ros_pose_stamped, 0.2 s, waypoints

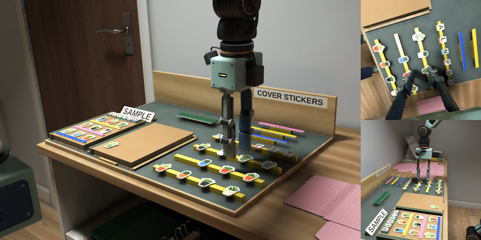R 527 -85 67, -1 0 -100, 99 11 -1, 44. Camera -84 -603 400, 63 71 -33, 73 -68 -6
pose: {position: {x: 0.5273, y: -0.0854, z: 0.0669}, orientation: {x: -0.668, y: -0.744, z: 0.001, w: 0.004}}
gripper: {position: 0.0437}

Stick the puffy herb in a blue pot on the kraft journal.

pose: {position: {x: 0.5448, y: -0.1239, z: 0.0639}, orientation: {x: -0.668, y: -0.744, z: 0.001, w: 0.001}}
